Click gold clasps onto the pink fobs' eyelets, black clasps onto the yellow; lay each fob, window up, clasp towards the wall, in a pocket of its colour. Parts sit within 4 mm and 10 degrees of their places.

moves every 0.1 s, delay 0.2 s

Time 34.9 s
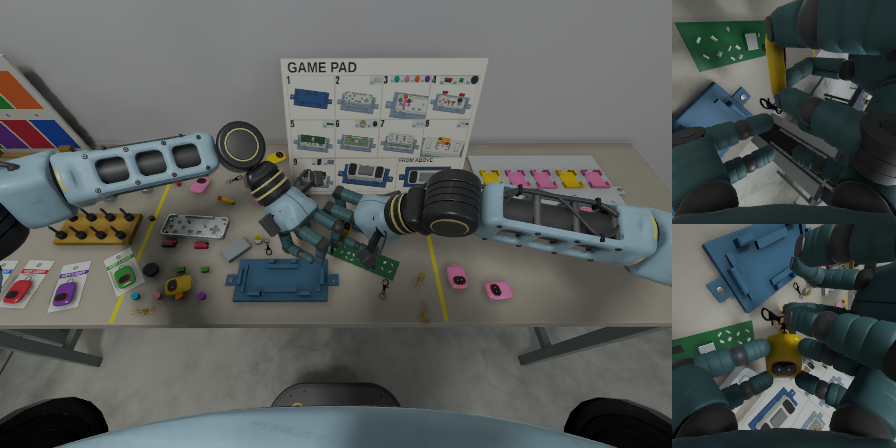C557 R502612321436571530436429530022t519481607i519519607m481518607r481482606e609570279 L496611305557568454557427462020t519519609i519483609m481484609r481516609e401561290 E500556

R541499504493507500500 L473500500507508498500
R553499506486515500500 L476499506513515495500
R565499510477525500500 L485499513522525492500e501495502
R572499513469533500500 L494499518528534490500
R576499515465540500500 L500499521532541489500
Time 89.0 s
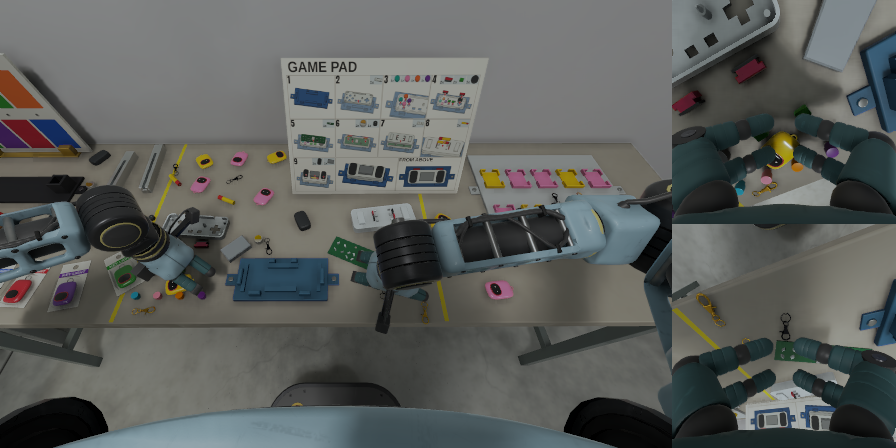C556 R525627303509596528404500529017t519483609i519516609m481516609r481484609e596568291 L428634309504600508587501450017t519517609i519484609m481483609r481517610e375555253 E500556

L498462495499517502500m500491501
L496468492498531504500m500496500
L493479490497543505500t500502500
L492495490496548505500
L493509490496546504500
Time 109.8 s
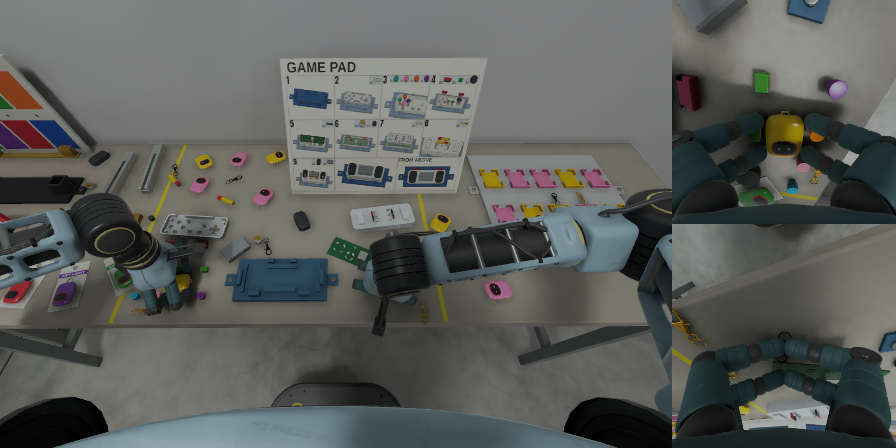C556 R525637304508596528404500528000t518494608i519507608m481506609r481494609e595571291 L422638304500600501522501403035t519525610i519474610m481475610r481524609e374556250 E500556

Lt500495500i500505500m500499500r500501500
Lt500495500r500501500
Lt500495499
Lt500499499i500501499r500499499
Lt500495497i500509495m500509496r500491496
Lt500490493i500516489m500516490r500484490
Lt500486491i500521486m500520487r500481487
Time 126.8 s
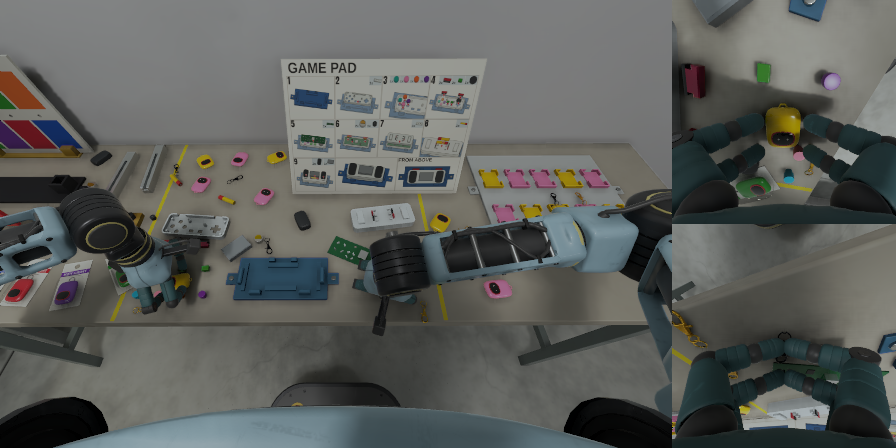C556 R525637305508596528404500528000t518494608i519507608m481506609r481494609e595571292 L422635304501600501525500403033t518524608i519475609m481473611r481527612e374555250 E500556

Lt500508507i500495505
Lt500508508
Lt500509508i500494505
Lt500509508i500493505
Lt499510508
Li500492505
Lt500511508
Li500491505
Lt500512508i500491505
Li500490505
L499509500t500513508
L499503500
L498501500t500514507i500491504
Lt500512505m500501499r500499499
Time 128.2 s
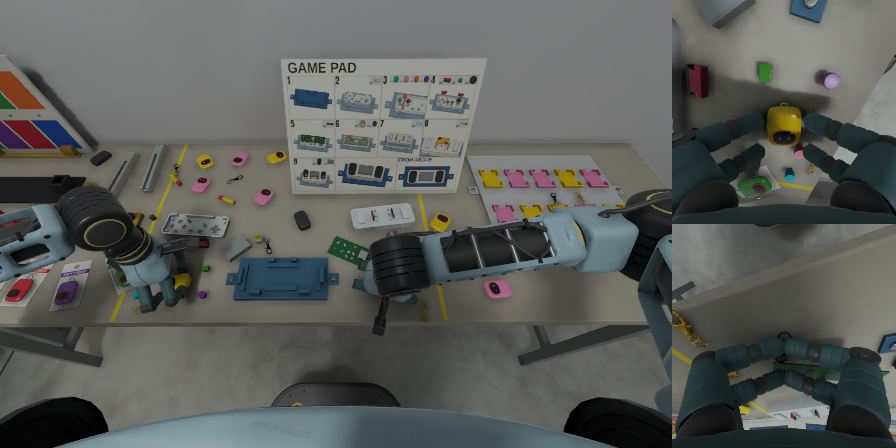C556 R525637304508596528404500528000t518494608i519507608m481506609r481494609e595571292 L421634305502600500525500403037t519526612i519472612m481473611r481527612e374555249 E500556

L499505498t500501499i500503497m500503498r500497498
L500508497t500498497i500505496
L500508497t500497497i500505496m500503498r500497498
Lt500497498i500501500m500504499r500497499
Lt500497498m500505499r500496499
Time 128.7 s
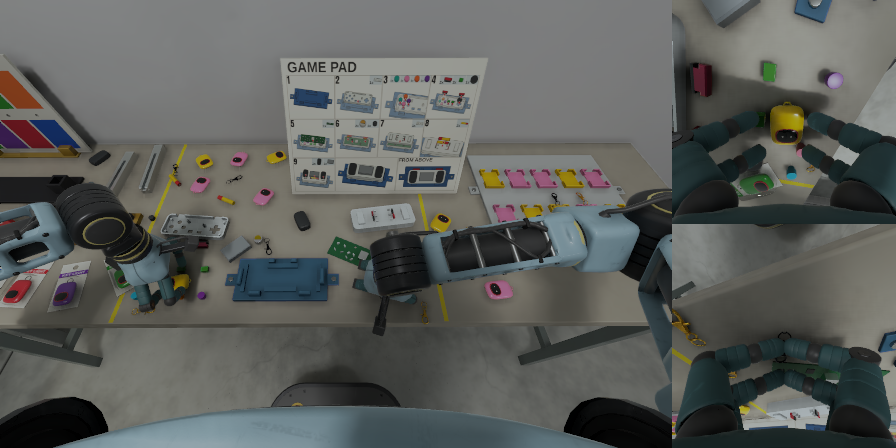C556 R525636304508596528404500528000t518494608i519507608m481506609r481494609e595571291 L421634304500600500526500403041t519527611i519470614m481475610r481525610e374555249 E500556

Lt500497498m500505500r500495500
Lt500497499i500499501m500505500r500495500
Lt500495500i500499501m500505500r500495500
Lt500495500m500505500r500495500
Lt500495500m500505500r500495500
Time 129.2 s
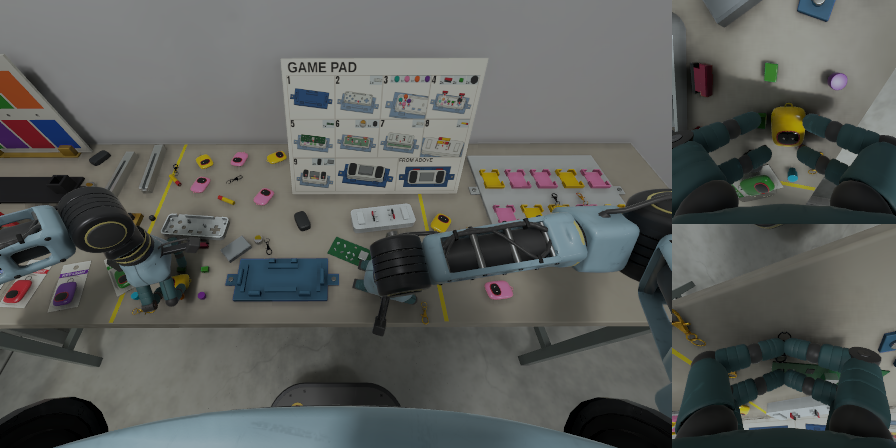C556 R525637304508596528404500528000t518494608i519507608m481506609r481494609e595571291 L421634305500600502526502403036t519523609i519471613m481481609r481520609e374555248 E500556

Lt500495500m500505500r500495500
Lt500495500m500505500r500495500
Lt500495500m500505500r500495500
Lt500495500m500505500r500495500
Lt500495500m500505500r500495500
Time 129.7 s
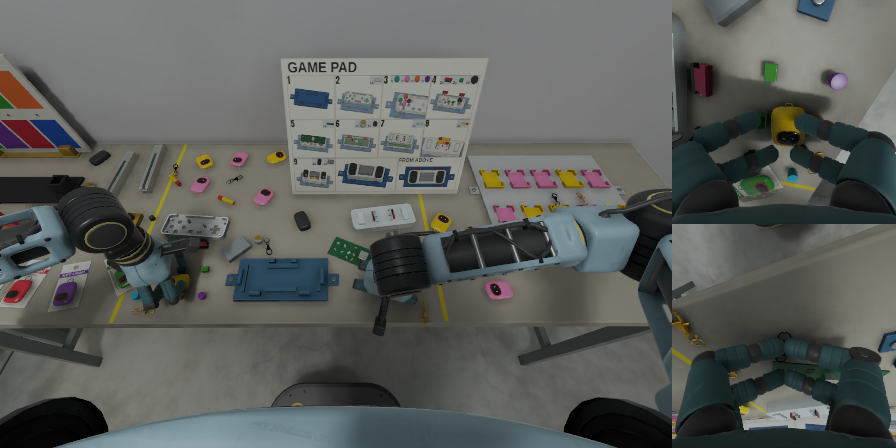C556 R525637304508596528404500528000t518494608i519507608m481506609r481494609e595571291 L421634305500600502526502403028t519516609i519471613m481488609r481513609e374555248 E500556

Lt500495500m500505500r500495500
Lt500495500m500504500r500495500
Lt500495500
Lt500499499i500503499m500502498r500498498
Lt500497497i500510496m500507494r500493494
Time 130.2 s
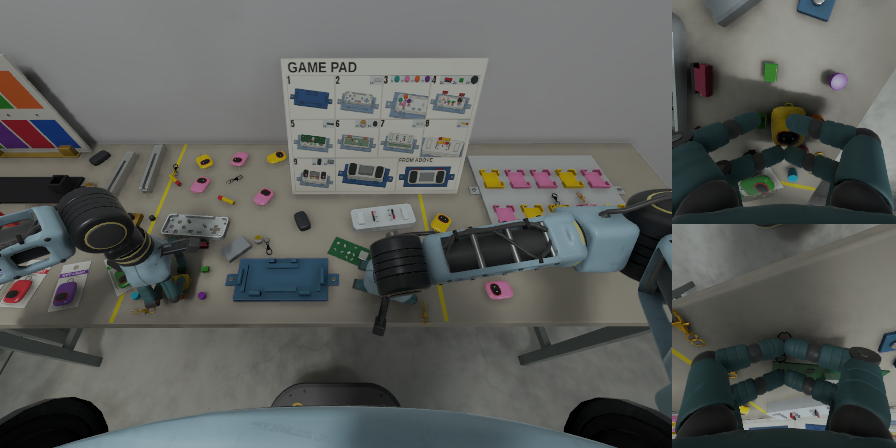C556 R525637304508596528404500528000t518494608i519507608m481506609r481494609e595571291 L421634305500600502526502403021t519508609i519471613m481494609r481507609e374555248 E500556

Lt500494494i500518491m500513488r500487488
Lt500492491i500523486m500517484r500484484
Lt500494494i500522487m500515485r500485485
Lt500495498i500522487m500516485r500484485
Lt500498501m500515485r500485485
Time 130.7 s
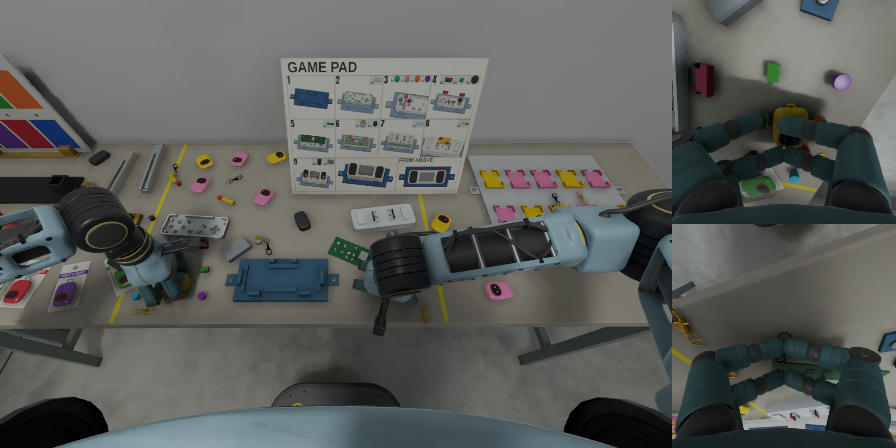C557 R525636304508596528404500528000t518494608i519507608m481506609r481494609e596571290 L421635305500600502526502403009t519500602i519474610m481495608r481505608e374555248 E500556

L501502492t500499502i500520488r500486486
Lt500500501m500514486
Lm500513486r500487486
Lm500512486r500488486
hold
Lm500511487r500489487
Lm500510488r500490488
Lm500509488r500491488
hold
Lm500508490r500491490
Lr500492492
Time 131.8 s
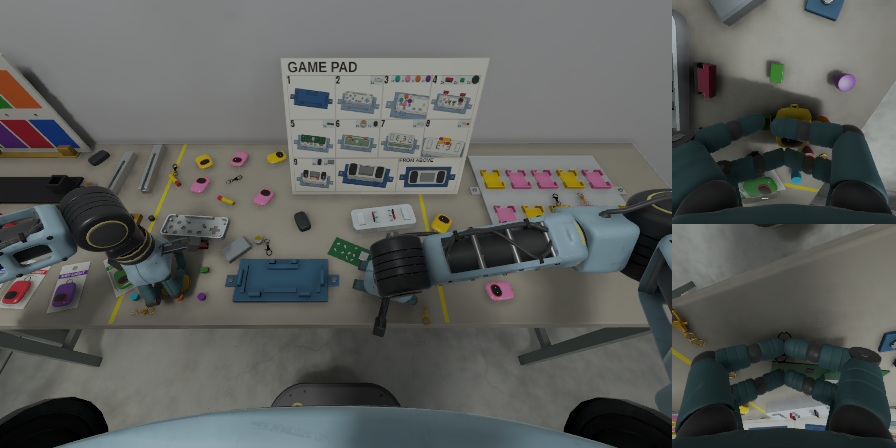C557 R525636303508596528404500528000t518494608i519507608m481506609r481494609e596571290 L421635305500600502526502404005t519497602i519476610m481495604r481505604e374555248 E500556

Lm500508492
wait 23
L501500492
L501497492m500508493
L501491492t500507504i500515492m500500499r500500499
L501485492t500520508i500506498m500484506r500516506
L501481493t500528508i500499500m500471508r500528508
L500483498i500490504
L500489501t500514502m500484504r500516504
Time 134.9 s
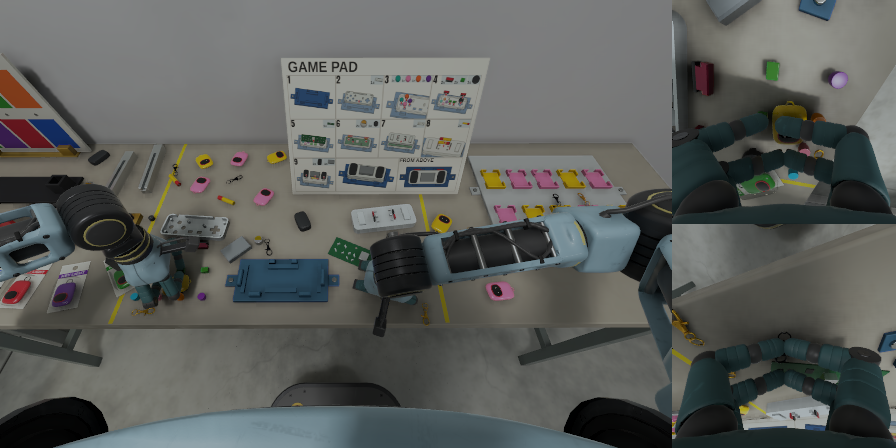C557 R525636304508596528404500528000t518494608i519507608m481506609r481494609e596571290 L422632303500600501526501403010t519509608i519483607m481489606r481512606e374555247 E500556

L501495501500500500500m500495501r500505501
hold
Lm500497500r500503500
Lm500498500r500502500
hold
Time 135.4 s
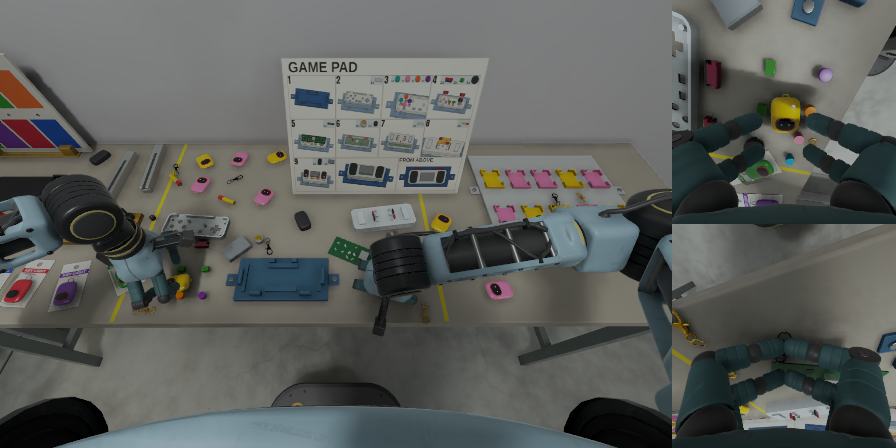C556 R525637304508596528404500528000t518494608i519507608m481506609r481494609e596571291 L421629304500600501526501403038t519527611i519473611m481473611r481527611e374554247 E500556

Lr500501500
Lm500499500
hold
hold
hold
Lm500500501r500500501
Lm500500501r500500501
Lm500500501r500499500
Lm500500499r500500499
Lm500500499
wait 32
L500500499500500501500t500491498i500509498m500509498r500491498
L499501499499500503500t500490498i500510498m500510498r500490498
L496503498498500506500
L494506497497500509500t500497498i500504497m500504497r500496497
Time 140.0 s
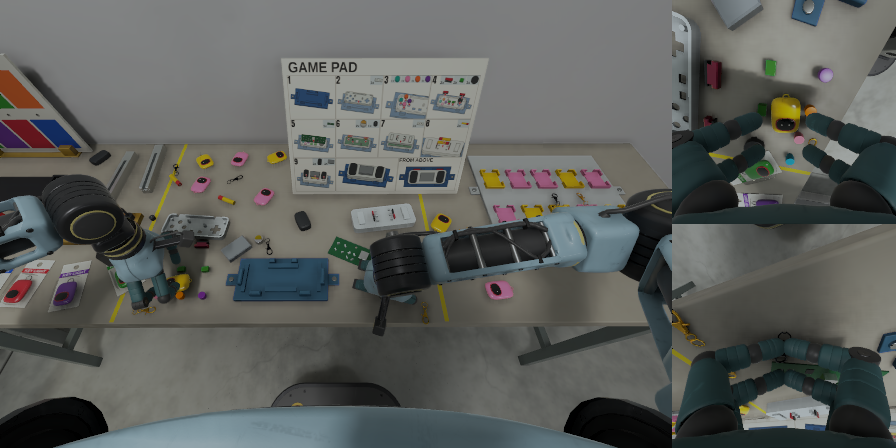C556 R525637304508596528404500528000t518494608i519507608m481506609r481494609e596571291 L421629304499600501526501403036t519526611i519474611m481474611r481526611e374554247 E500556

L494508496497500509500t500494496i500509494m500509494r500491494
L496510497498500508500t500499500i500501500m500501500r500499500
L497510498
L499510499499500503500
L500508499
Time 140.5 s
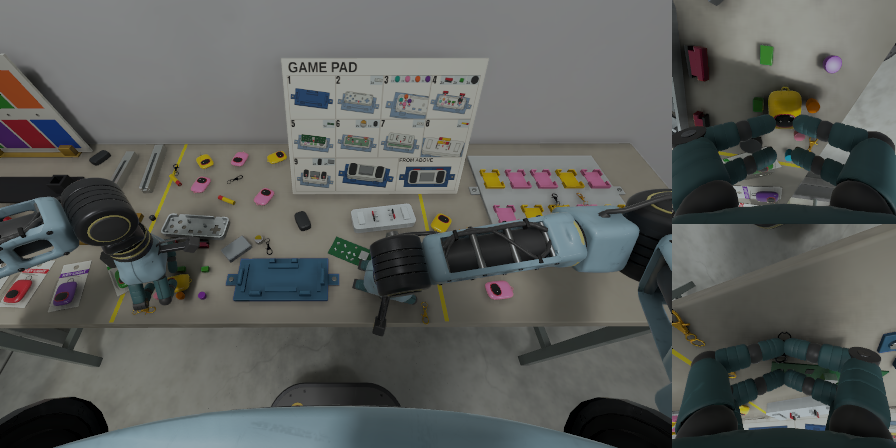C556 R525637304508596528404500528000t518494608i519507608m481506609r481494609e596571291 L419632303488599497526500403014t519515608i519485607m481486607r481514607e375556251 E500556

L501506499
L501504499
hold
hold
L502501500
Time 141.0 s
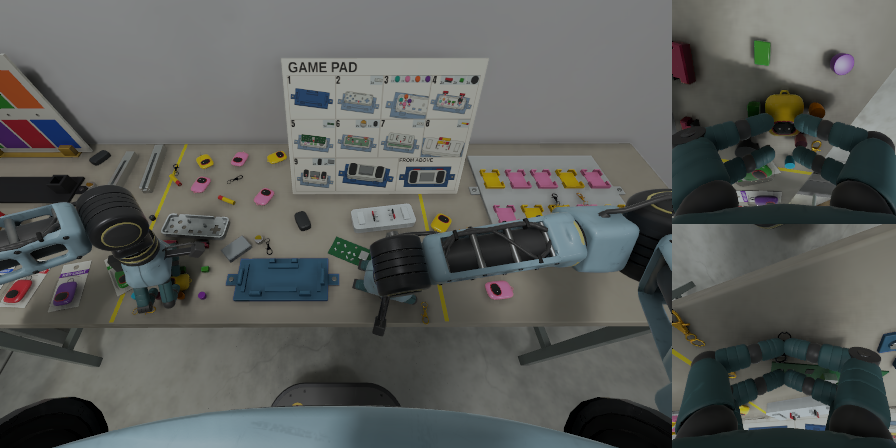C556 R525637304508596528404500528000t518494608i519507608m481506609r481494609e596571291 L418635303486599496526500403017t519516609i519483609m481483609r481517609e375557253 E500556

L504501500
L506501500500499500500
L507500501i500501500
L507500501
L506500501
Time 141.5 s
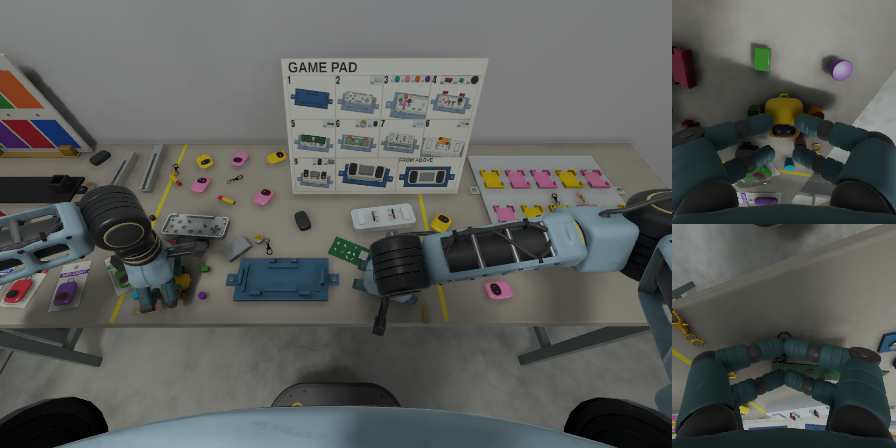C556 R525637304508596528404500528000t518494608i519507608m481506609r481494609e596571291 L420635303487599496526500404017t519516609i519483609m481483609r481517609e375557254 E500556

L504500500
hold
hold
Li500500501
hold
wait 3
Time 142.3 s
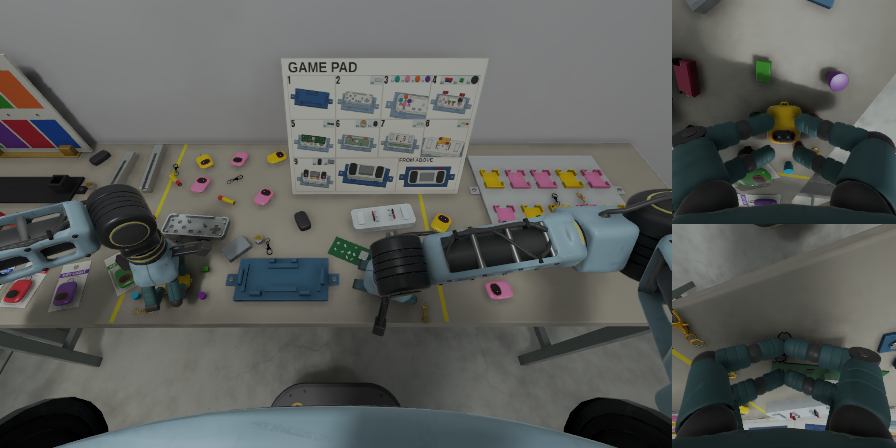C556 R525637304508596528404500528000t518494608i519507608m481506609r481494609e596571291 L421635303487599496526500404017t519517609i519484609m481483609r481517609e376557255 E500556

Li500499501
hold
hold
hold
hold
hold
hold
hold
Li500498501
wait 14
L501498500
L500497500t500495500i500499500m500505500r500495500
L500496499501500498500i500499500
L499496499502500494500t500495500i500501500m500505500r500495500
L498496499504500488500t500499500m500501500r500499500
L497498499505500482500t500498499i500505498m500503498r500497498
L496499499505500480500t500498500i500505500m500502500r500498500
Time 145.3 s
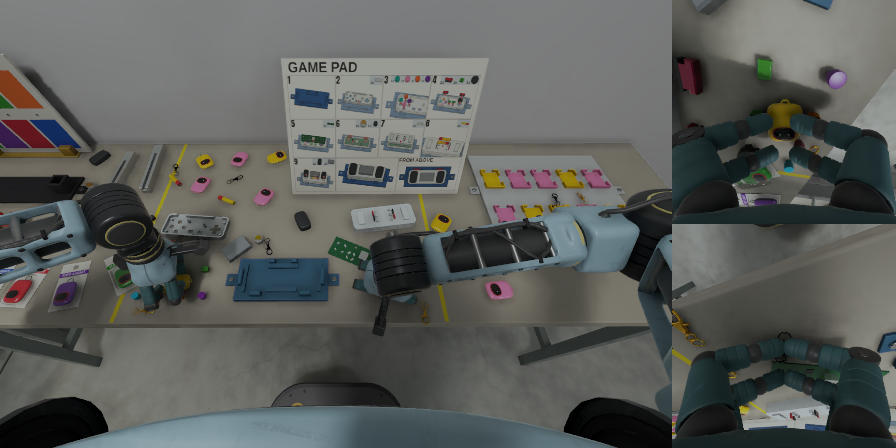C556 R525637304508596528404500528000t518494608i519507608m481506609r481494609e596571291 L421634303491600498526500404012t519512609i519483609m481488609r481512609e375556251 E500556

L496500499505500482500i500505500
L497502500504500487500i500504501m500501501
L499503500t500498499i500502499m500502499r500498499
L500504500501500497500t500500501i500502500m500501500r500499500
L501504499t500501500
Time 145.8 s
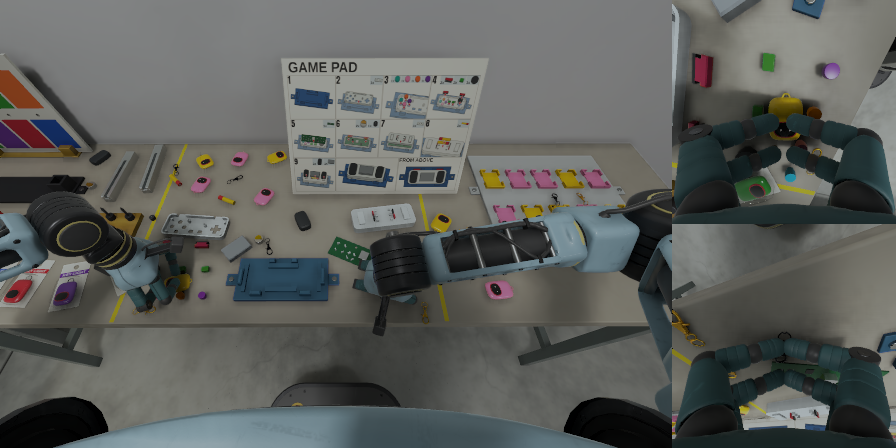C556 R525637304508596528404500528000t518494608i519507608m481506609r481494609e596571291 L420634303514599504526500404005t519510609i519488609m481490609r481510609e373553241 E500556

L502503499t500501500r500501501
L504501500
L506501501r500502503
L508501501r500503503
L508500500r500503503
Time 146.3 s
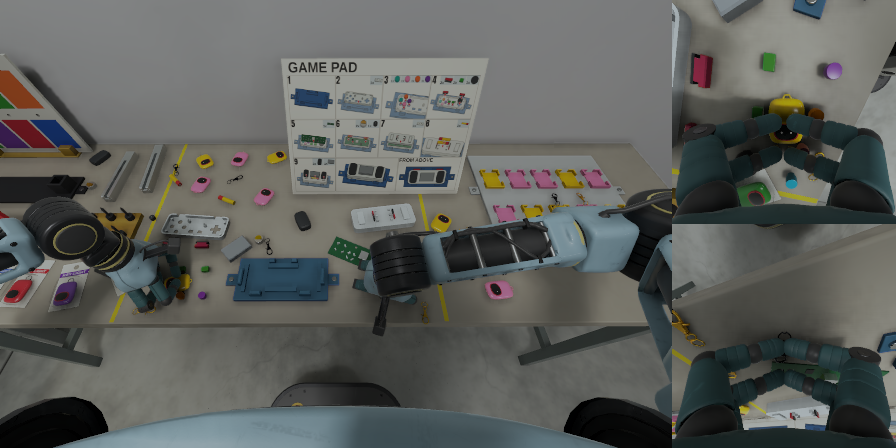C556 R525637304508596528404500528000t518494608i519507608m481506609r481494609e596571291 L420635304517599504526500404003t519510609i519490609m481491609r481508607e373553241 E500556

L507500500r500503503
Lr500503503
hold
Lr500502502
hold
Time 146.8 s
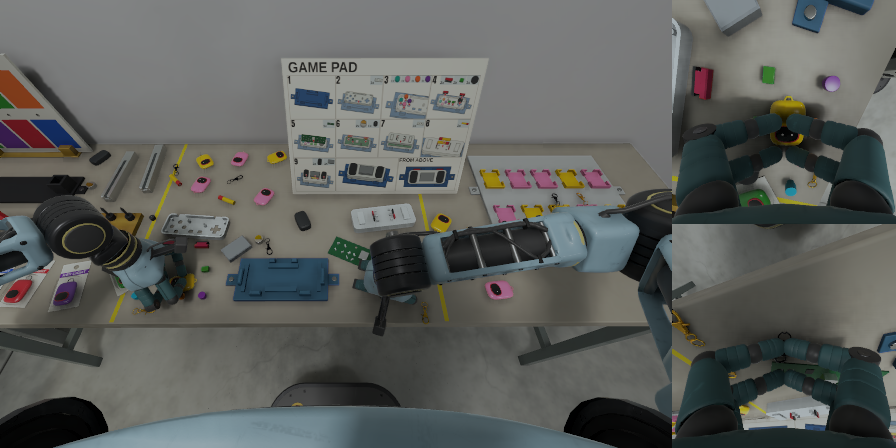C556 R525637304508596528404500528000t518494608i519507608m481506609r481494609e596571291 L423635304517599504526500404003t519510609i519490609m481491609r481510609e373554243 E500556

Lr500500499
Lr500499499
hold
Lr500499499
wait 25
L500498499
L500496499t500506500i500494500m500493500r500506500
L500491499t500517502i500483502m500483502r500516502
L500486499t500517503m500483503r500517503
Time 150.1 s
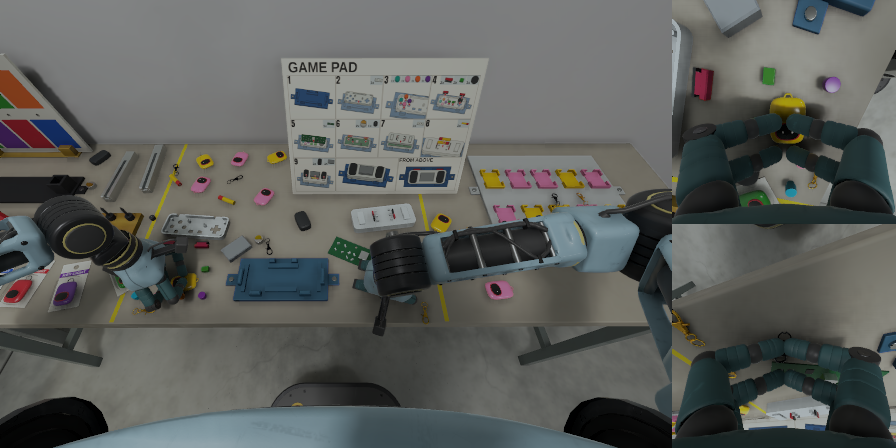C556 R525637304508596528404500528000t518494608i519507608m481506609r481494609e596571291 L423635304517599504526500404003t519510609i519490609m481491609r481510609e373554243 E500556

L501484499500500501500i500487502r500512502
L503486499500500503500i500494501
L505491499499500507500t500501500
L507495499498500510500
L508498499497500511500r500501500
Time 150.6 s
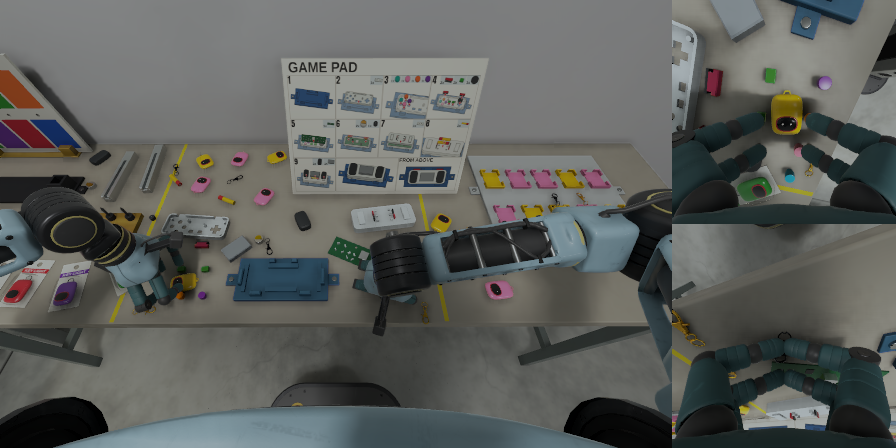C556 R525637304508596528404500528000t518494608i519507608m481506609r481494609e596571291 L423630304516599505526500404037t519527612i519474611m481474612r481526612e373553241 E500556

L507499499497500510500
L505499500498500508500
hold
hold
hold
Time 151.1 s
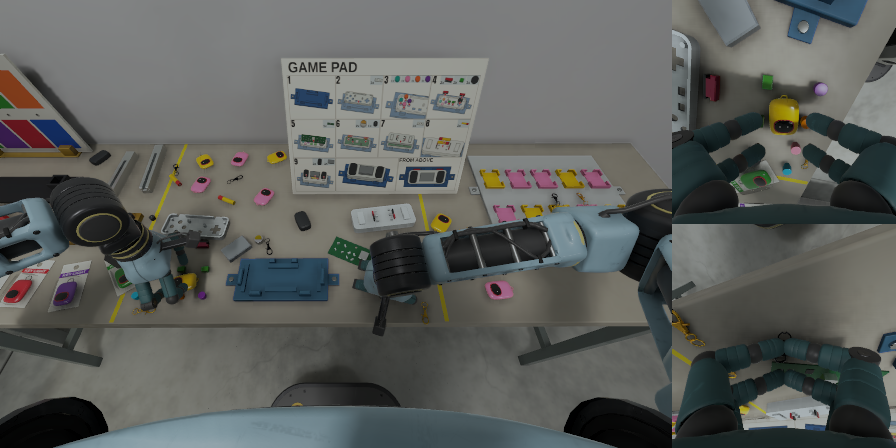C556 R525637304508596528404500528000t518494608i519507608m481506609r481494609e596571291 L425629304502600501526501403038t519527611i519473611m481473612r481527612e374555248 E500556

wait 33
L501502499
L501505499
L501511499
L501517499
L501519499
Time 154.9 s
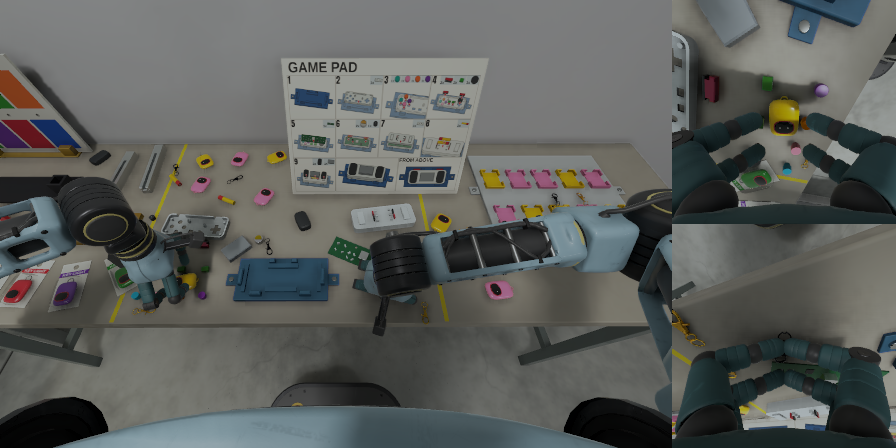C556 R525637304508596528404500528000t518494608i519507608m481506609r481494609e596571291 L425630304500600501526501403038t519527611i519473611m481473612r481527612e374555250 E500556

L501517499
L501512499
hold
hold
hold
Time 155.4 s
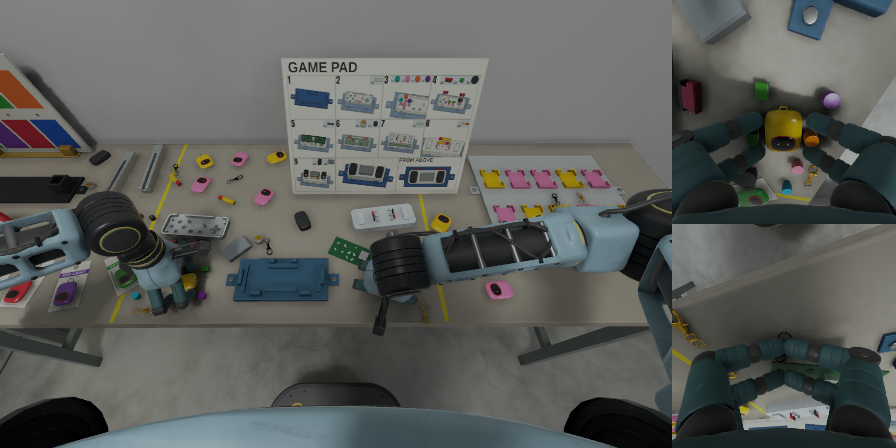C556 R525637304508596528404500528000t518494608i519507608m481506609r481494609e596571291 L425637304500600501526501404038t519527611i519473611m481473612r481527611e375557251 E500556

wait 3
Lm500499500
hold
Lt500501501
L500501500r500501501
hold
L500501501t500500499m500500499r500499500
L500502501501500501500t500497498i500503498m500503498r500497498e501499504
L500504501e501499504
Lt500496498i500503498m500503498r500497498e501498504
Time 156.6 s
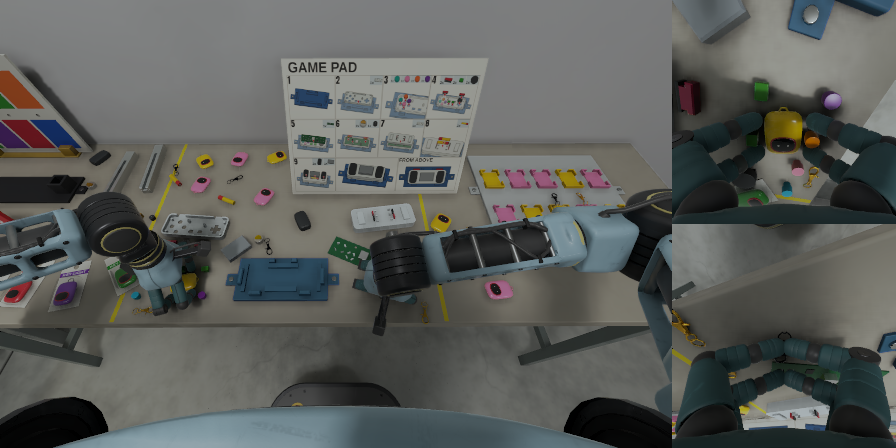C556 R525637304508596528404500528000t518494608i519507608m481506609r481494609e596571291 L425637304500600501526501404037t519526611i519474611m481474611r481526611e375557252 E500556

L500503500t500495499i500504499m500504499r500496499
Lt500495500i500505500m500505500r500495500
Lt500501500i500500501m500505500
Lt500498499i500505498m500504498r500496498
Lt500493495i500513492m500512492r500489493
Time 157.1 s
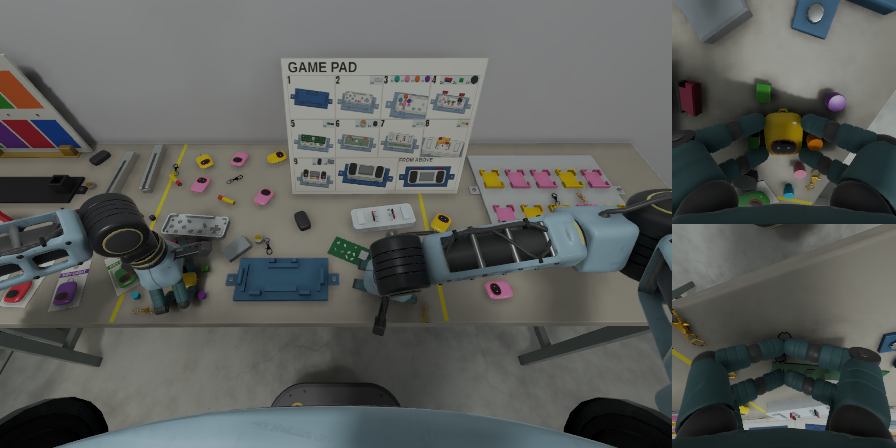C556 R525636304508596528404500528000t518494608i519507608m481506609r481494609e596571291 L425638305500600501526502404029t519522609i519476609m481477609r481522609e375556253 E500556

Lt500487492i500519487m500518487r500483488
hold
Lt500491495i500515491m500513492r500486492
Lt500493496i500511494m500510494r500490494
hold
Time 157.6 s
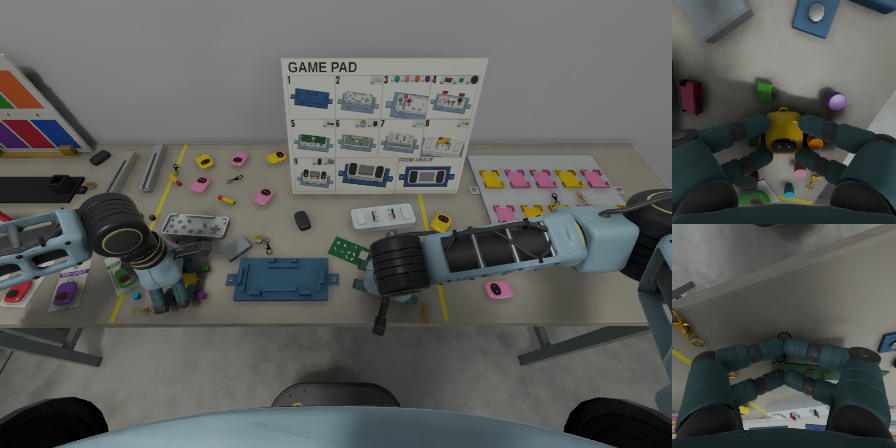C556 R525637304508596528404500528000t518494608i519507608m481506609r481494609e596571291 L425638305500600502526502404023t519520607i519480607m481482607r481519606e375556252 E500556

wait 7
R501498500 L500502499
R501492500 L500501499
R501479500500500501500 L500499499
R500465501500500503500i500498499m500497498r500503498 L500496499
R498454504500501508500 L500488499m500511493r500489493
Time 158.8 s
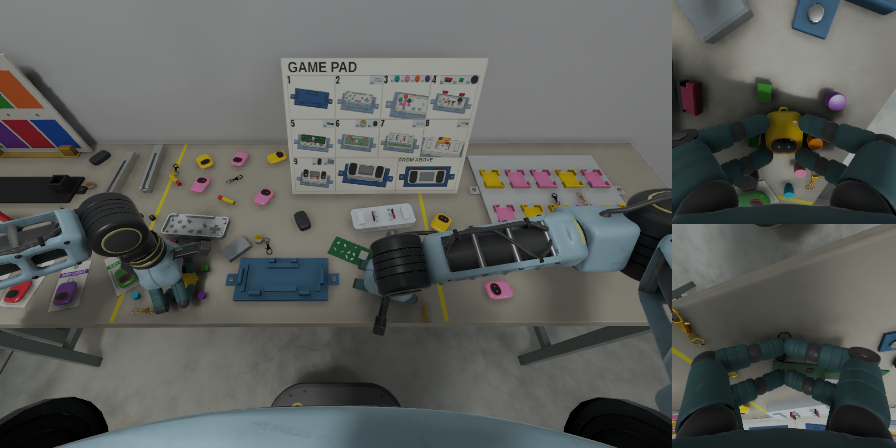C556 R525636304508596528404500528000t518494608i519507608m481506609r481494609e596571291 L425638304500600501526501404023t519520607i519480607m481482607r481519607e375556252 E500556

R497450510500503515500 L502477499500500500500
R495456515500505524500 L508463499499497498500t500492495i500512493m500512492r500488492
R493467520499507531500 L517452500497494495500
R492480523498507535500 L534448501493486489500i500513492m500513491r500487491
R491491524497507537500i500497498 L551450502489479483500t500491494i500514491m500513490r500486490
